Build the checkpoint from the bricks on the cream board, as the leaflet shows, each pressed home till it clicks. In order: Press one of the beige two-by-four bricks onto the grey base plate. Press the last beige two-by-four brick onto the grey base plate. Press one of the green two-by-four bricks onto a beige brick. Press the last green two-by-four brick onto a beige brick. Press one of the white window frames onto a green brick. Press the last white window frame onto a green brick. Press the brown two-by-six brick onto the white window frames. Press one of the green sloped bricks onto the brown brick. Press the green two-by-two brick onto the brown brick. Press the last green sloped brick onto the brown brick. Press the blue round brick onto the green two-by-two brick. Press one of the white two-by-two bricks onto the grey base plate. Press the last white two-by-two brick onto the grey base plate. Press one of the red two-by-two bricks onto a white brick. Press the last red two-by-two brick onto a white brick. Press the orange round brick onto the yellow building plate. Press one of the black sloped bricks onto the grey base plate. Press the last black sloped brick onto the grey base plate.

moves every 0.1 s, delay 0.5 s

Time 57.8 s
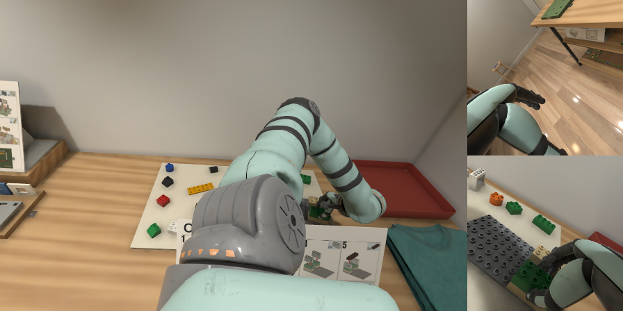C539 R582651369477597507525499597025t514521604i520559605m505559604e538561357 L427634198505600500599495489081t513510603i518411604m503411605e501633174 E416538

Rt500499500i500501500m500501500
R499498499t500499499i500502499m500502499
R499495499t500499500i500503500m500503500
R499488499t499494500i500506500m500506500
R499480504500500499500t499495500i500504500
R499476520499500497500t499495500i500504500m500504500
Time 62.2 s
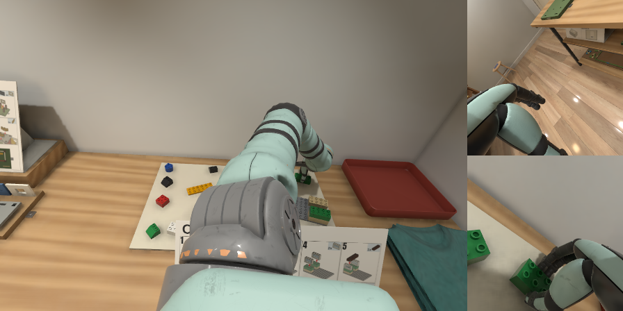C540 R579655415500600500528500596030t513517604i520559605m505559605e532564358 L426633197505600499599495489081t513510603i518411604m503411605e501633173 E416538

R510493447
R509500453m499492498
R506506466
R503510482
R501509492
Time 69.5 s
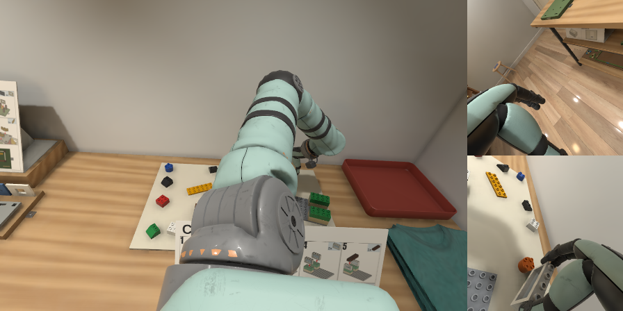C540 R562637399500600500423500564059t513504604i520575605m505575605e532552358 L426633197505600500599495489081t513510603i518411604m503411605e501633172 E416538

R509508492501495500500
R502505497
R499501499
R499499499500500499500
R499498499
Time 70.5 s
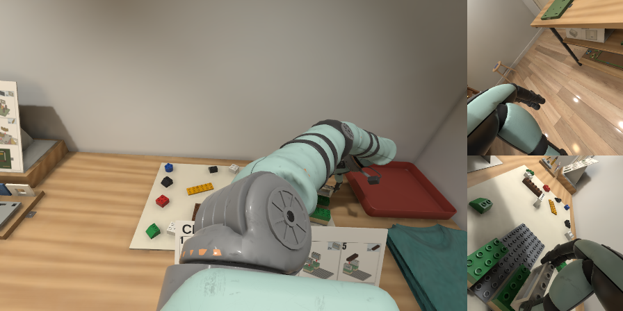C540 R586639385500600500404500527059t513504604i520575605m505575605e553567346 L426633197505600499599495489081t513510603i518411604m503411605e501633173 E416538

hold
Rt499517499i500493500m501492499
hold
R499500500
hold
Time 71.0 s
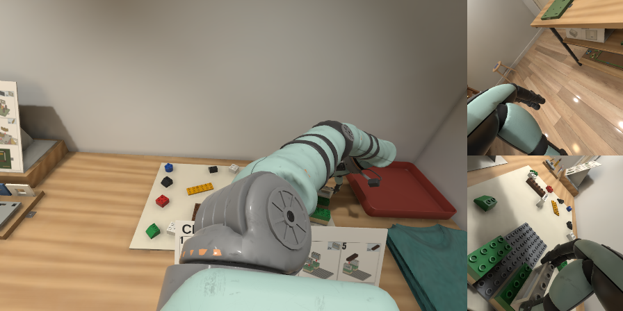C540 R586641385500600503403499524059t513504604i520575605m505575605e554568346 L426633197505600500599495489081t513510603i518411604m503411605e500633173 E416538

hold
R499503499t500521499i499491500m500490499
R499506499t501533495i498485500m500484498
R499508499t502538492i498482499m500481497
R499508500t502539491i498480498m500480496
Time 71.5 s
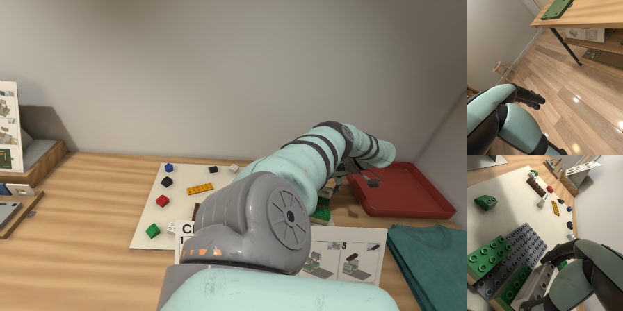C539 R586641385500600503403499524059t513504604i520575605m505575605e554568346 L426633197505600499599495489081t513510603i518411604m503411605e501633173 E416538

R499508500t503539491i498484498m500479496
Ri499491499m500479497
hold
hold
R498503500t502528495i499498499m500483498
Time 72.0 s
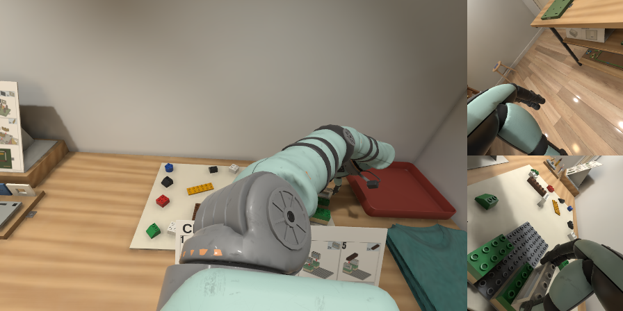C539 R586643385500600503403500524054t512506604i520568606m505575605e555570346 L426633197505600500599495489081t513510603i518411604m503411605e501633174 E416538

R499499499500500500500t501510500i499500500m500494500
R499499500t500499500i500501500m501500500
Rt500498500i500501500m501500500
Rt501498500i500502500m501501500
Rt501499500i500503500m500502500
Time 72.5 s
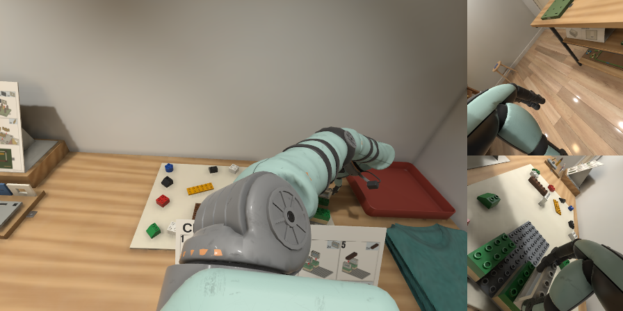C539 R587642385501600503403500524048t512508604i520558605m504578605e555570346 L426634197505600500599495489081t513510603i518411604m503411605e501633174 E416538

Rt501495499i500509500m500505500
Rt501491499i500521500m500511500
R499498499t500492500i500522500m501509500
Rt500496501i500517500m501504501
Rm501498501
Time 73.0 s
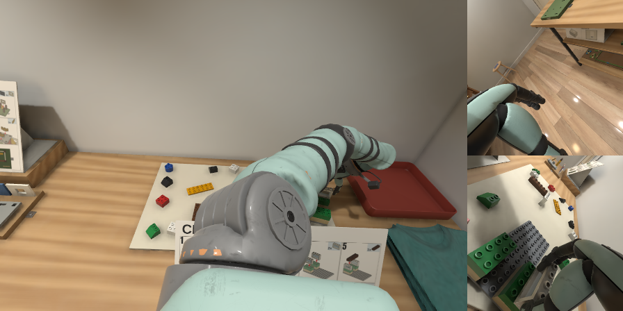C540 R587643384501600503403500524053t512504604i520560605m505580605e554569345 L426633197505600500599495489081t513510603i518411604m503411605e500633173 E416538

R499497499i500499500m500496500
Rm500496500
R499495499i500497500m500496500
R497487499500498500500m500496500
R494479498500495500500t500499500i500501500m500498500e490487511
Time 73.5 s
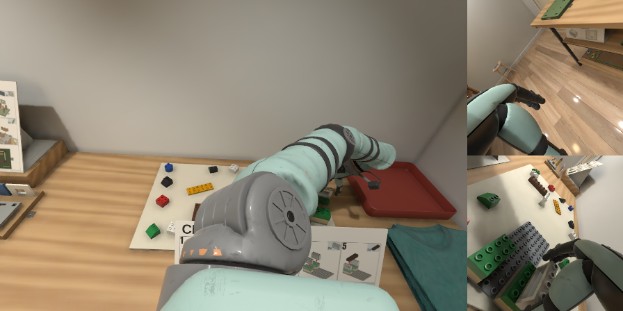C540 R587643384501600503403500524078t512496604i520585605m505589605e554569345 L426633197505600499599495489081t513510603i518411604m503411605e500633173 E416538

R485479497500485500500
R476483497499475500500
R471489498499469500500
R469494497499467500500
R469496496499466500500
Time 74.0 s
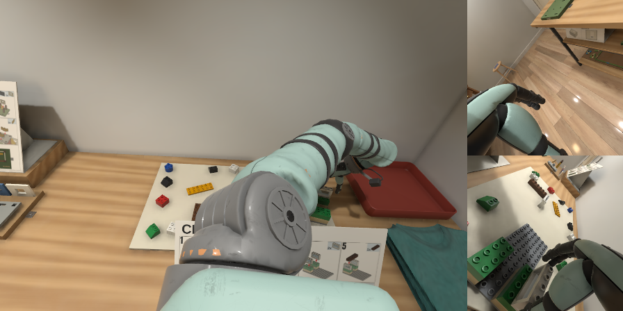C540 R586638384500600504402500520074t512496605i520582605m505583605e552565348 L426633197505600499599495489081t513510603i518411604m503411605e500633173 E416538

R468498497499466500500
R468499497499466500500
R468499496499466500500
R469499497499466500500
R469500497499466500500
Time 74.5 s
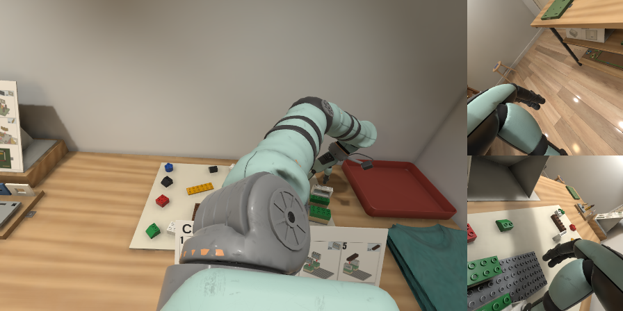C540 R571633383499600503406500465075t512496605i520583605m505583605e540557355 L426633197505600499599495489081t513510603i518411604m503411605e501633173 E416538

R469500497499466499500
R468500497500466499500
R469501497500466499500
R469501497499466499500
R469501497499466500500
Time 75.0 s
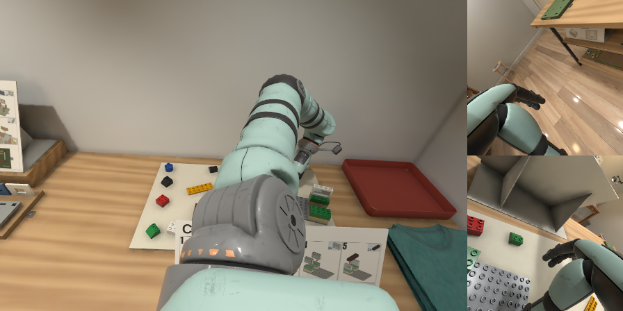C540 R555634381498600501446500416075t512496605i520583605m505583605e525548360 L427633197505600499599495489081t513510603i518411604m503411605e501633173 E416538

R469501497500466500500
R469501497500466500500
R469502497500466500500
R469502497500467499500
R470502497501467499500
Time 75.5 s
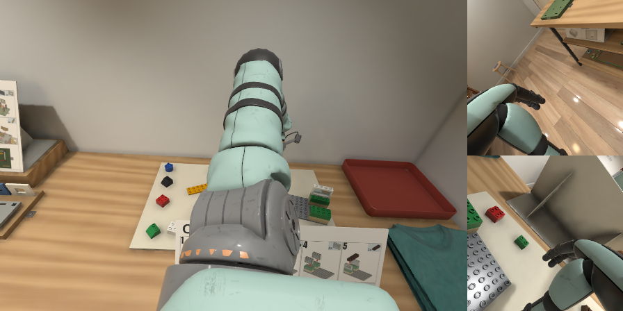C540 R538635380498600500508500400075t512496605i520583605m505583605e513537359 L427633197505600499599495489081t513510603i518411604m503411605e501633173 E416538

R471502497501467500500
R470503496500467500500
R470504496500467500500
R471504497500468500500
R475505497501471500500
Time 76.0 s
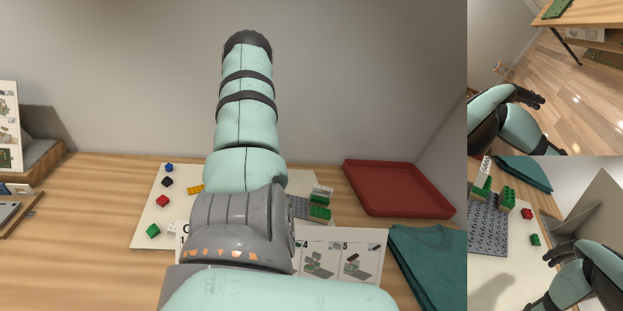C540 R522637379500600500567500425075t512496605i520583605m505583605e508531357 L427633197505600499599495489081t513510603i518411604m503411605e501633173 E416538

R479506497501476500500
R485508498501483500500
R492509499500490500500
R498506499
hold
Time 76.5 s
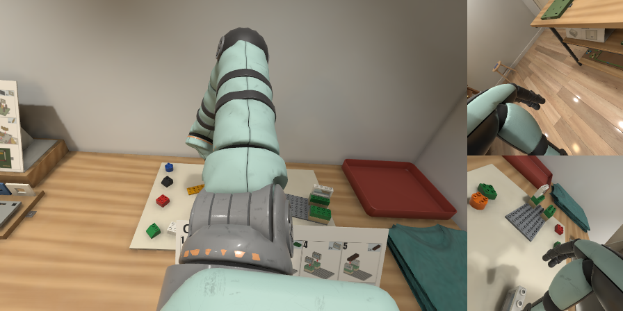C540 R506640377500600499597500477075t512496605i520583605m505583605e507532358 L427633197505600499599495489081t513510603i518411604m503411605e501633173 E416538

hold
hold
hold
hold
hold
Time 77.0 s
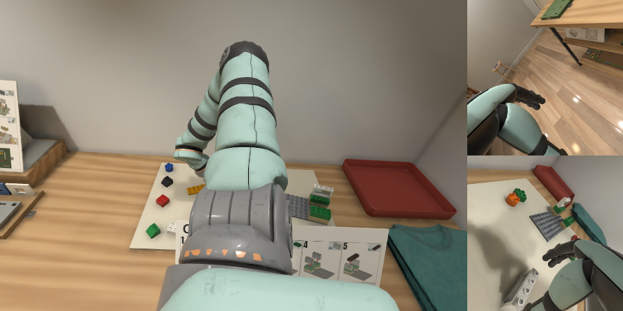C540 R501644377500600500600500495075t512496605i520583605m505583605e508537359 L427633197505600499599495489081t513510603i518411604m503411605e501633173 E416538

hold
R502505499
R502512499
R502515499
R501515499t500502500i500496500m500497500
R500511499t500504500i500494500m500495500
R500506498i500494500m500495500
R500503499t500504500i500494500m500495500
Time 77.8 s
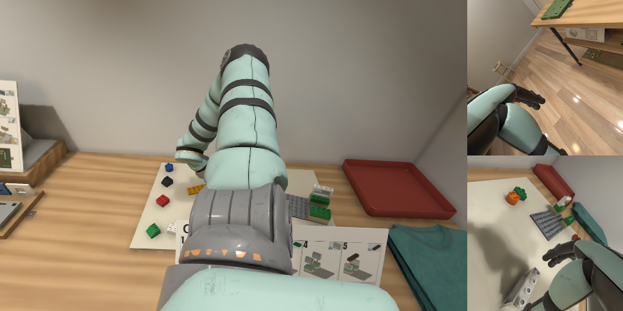C540 R502647377500600499600500494075t512496605i520583605m505583605e509540360 L427633197505600500599495489081t513510603i518411604m503411605e501633173 E416538

Rt500504500i500494500m500495500
Rt500504500i500494500m500495500
R501496499t500499500i500499500m500495500
R503486498501500500500t500501500i500498500m500499500
R508476498t501508501i500496501m500498500
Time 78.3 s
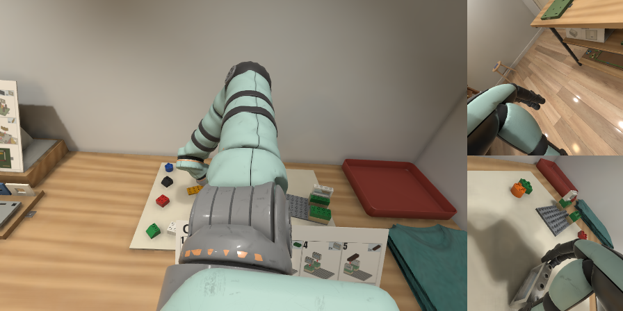C540 R502653377500600499600500494065t512500605i520576605m505577605e511546362 L427633197505600499599495489081t513510603i518411604m503411605e501633173 E416538

R525473495500502500500t501515500i499493500m500496499
R544475492499504500500t501518500i499492500m500494499e489461488
R555479491500505500500t501516500m500493499e492468488
R560485491500505500500i500491500
R563489491499505500500
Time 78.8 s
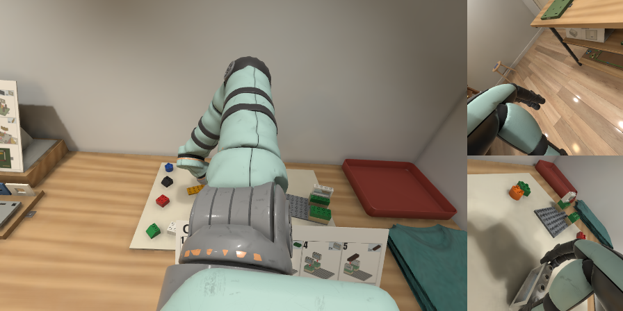C540 R503648377500600501600500495061t512500605i520573605m505574605e510540360 L427633197505600499599495489081t513510603i518411604m503411605e501633173 E416538

R563490491500505500500
R563492490500505499500
R562493490500505499500
R562494490500505499500
R560495490500505499500
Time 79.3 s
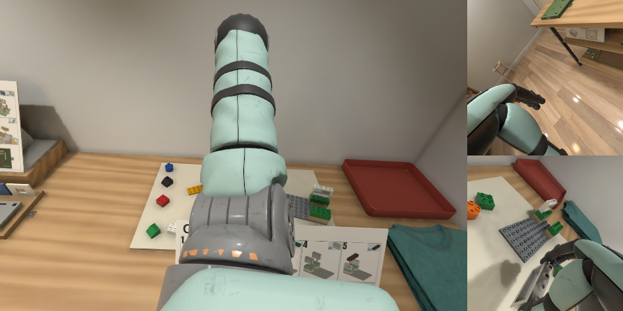C539 R532639373499600500599501486059t513502605i520573605m506574605e505525355 L427633197505600499599495489081t513510603i518411604m503411605e501633173 E416538

R554497491500504500500
R545500493500503500500
R529505495500502499500
R515508497
R506505498
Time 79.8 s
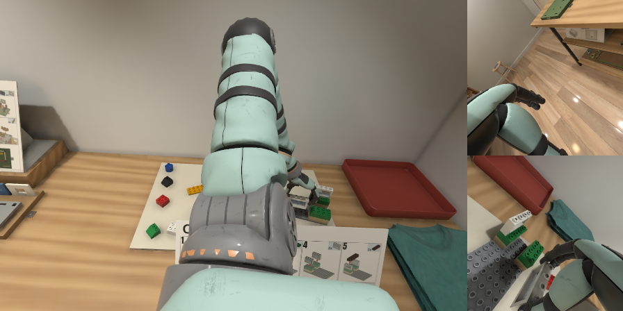C540 R567636368500600500597500477059t513502605i521573605m506574605e511529357 L427633197505600500599495489081t513510603i518411604m503411605e501633173 E416538

hold
hold
hold
hold
hold
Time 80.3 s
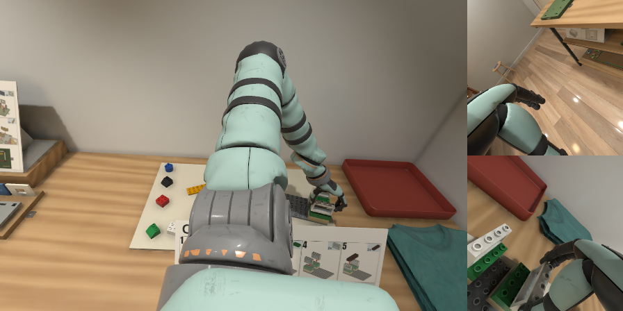C540 R581639366500600500596500474059t513502605i521573605m506574605e515536359 L426633197505600499599495489081t513510603i518411604m503411605e501633173 E416538

R499499499
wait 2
R499498499
hold
R500499500501501500500
R502500502502500499500
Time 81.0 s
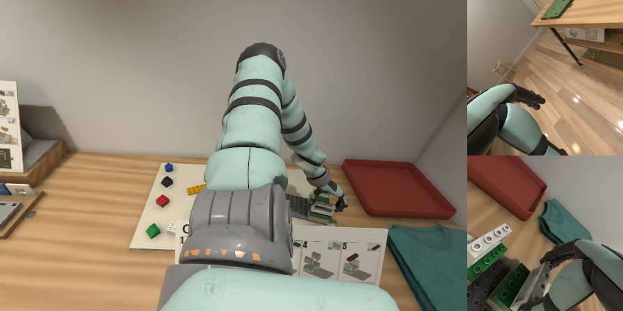C540 R581639366500600500596500474059t513502605i521573605m506574605e516537359 L426633197505600499599495489081t513510603i518411604m503411605e501633173 E416538

R503501502
R502501500501500499500
R500501499
R499502499
hold
R500500499
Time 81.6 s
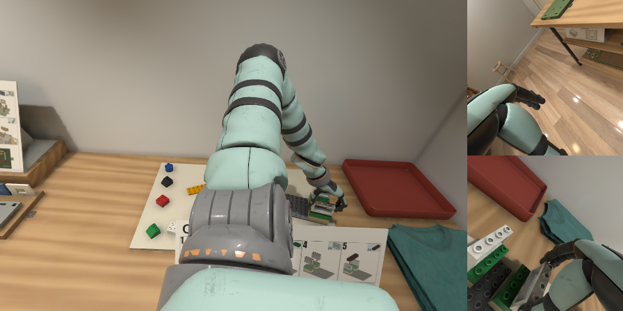C540 R582640367501600502596500474059t513502605i521573605m506574605e516537359 L426633197505600499599495489081t513510603i518411604m503411605e501633173 E416538

hold
hold
R500503500t500520499i499489499m500491499
R500506500t501532496i498483498m500485498
R499508499t502538494i498480498m499483497
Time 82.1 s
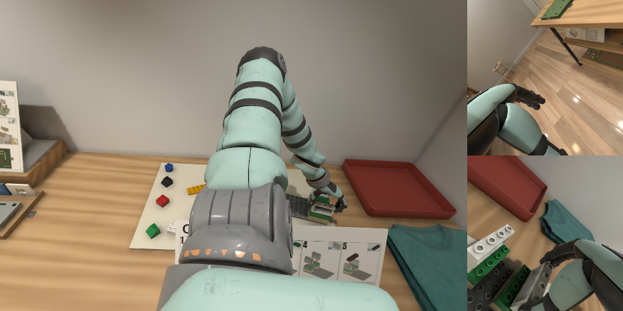C539 R582641367501600502596499473059t513502605i521573605m506573605e516538360 L426633197505600500599495489081t513510603i518411604m503411605e501633173 E416538

R499509499t502539492i498480497m499482496
hold
R500507500t503539492
hold
hold
R500503500t502530497i499485499m500486498
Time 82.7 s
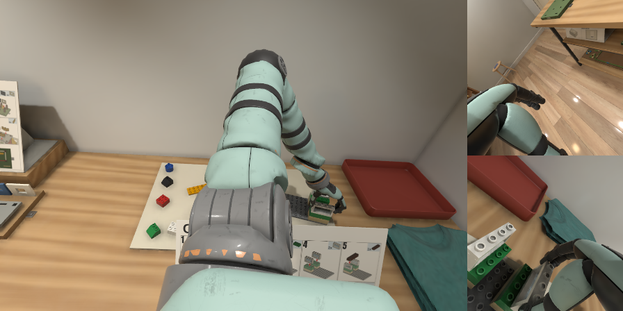C539 R582642367502600502596499473058t513503605i520572605m506573605e517540360 L427633197505600500599495489081t513510603i518411604m503411605e501633173 E416538

R500499500500500500500t500510500i500495500m500495500
R500499500t500499500i500501500m500501500
Rt500499500i500501500
R499499499t500499500i500503500m500501500
R499498499t500498500i500503500m500502500
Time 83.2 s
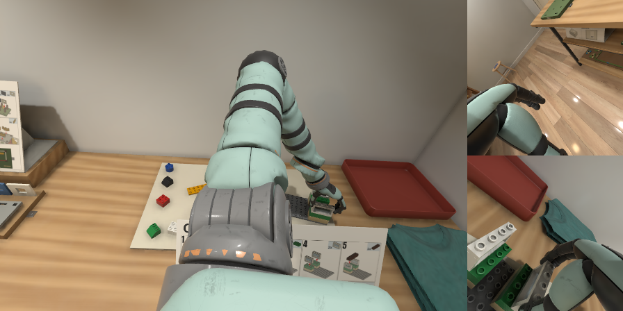C539 R582642367502600503596499473057t513503604i520572605m505573605e517540361 L427633197505600500599495489081t513510603i518411604m503411605e501633173 E416538

R500497499t500495500i500506500m500505500
R500495499i500507500m500508500
R498488499501502500500t501498500m500505500
R494481499500505500500
R483480498500514500500t500501500
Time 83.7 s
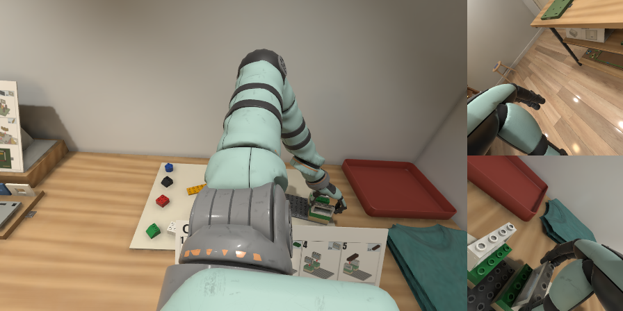C540 R582642367502600503596499473062t512500604i520574605m506575605e516539360 L426633197505600499599495489081t513510603i518411604m503411605e501633173 E416538

R471484498500523500500t500504500i500496500m500497500
R464490498499529500500t500509500i500490500m500491500
R461495499499532501500t500513500i500487500m500487500
R461499499499533501500t500503500i500498500m500498500
R461500499500533501500t500511500i499494500m500495500
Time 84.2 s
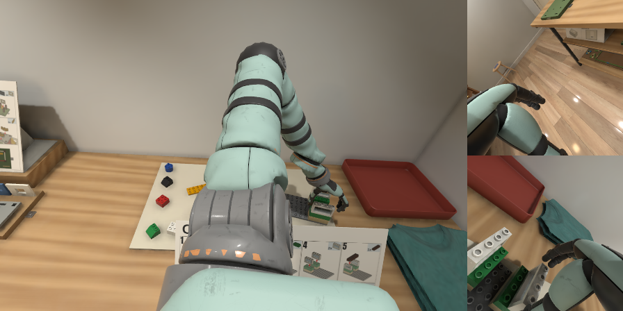C540 R580637366502600503594499467073t513496604i520582605m506582605e514533358 L426633197505600499599495489081t513510603i518411604m503411605e501633173 E416538

R461501498500532501500t500502500i500497500m500498500
R461501498499532501500t500505500i500495500m500495500
R461502498499532501500t500507500i500496500m500496500
R462503498500533501500t501520497i499490499m500491498
R462503498500533501500t500503500i500498500m500498500
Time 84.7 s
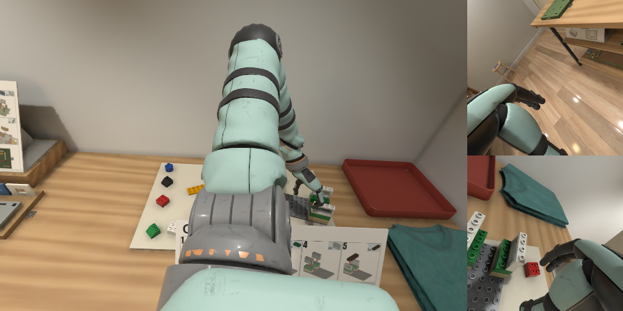C540 R560634366503600501562499421054t513506604i520572605m506573605e512529357 L427633197505600499599495489081t513510603i518411604m503411605e501633173 E416538

R461503498500533501500t500494500i500503500m500501500
R461503498500532501500m500504501
R462503498500532501500
R462504498500533501500t500498500
R462504498500533501500
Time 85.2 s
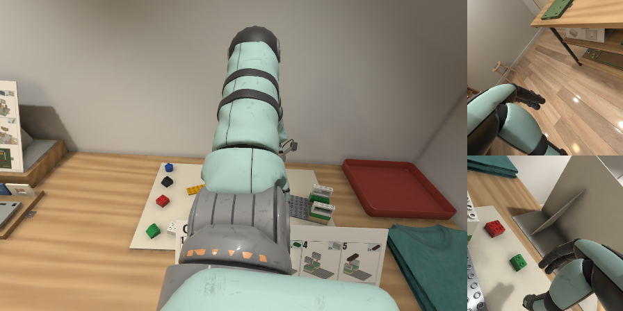C540 R539635365503600500505500400030t513521604i519562605m506564604e512530357 L427633197505600499599495489081t513510603i518411604m503411605e501633173 E416538

R462504497501533501500
R461504497501533501500
R461504498500532501500
R462504498500532500500
R462505498501533500500
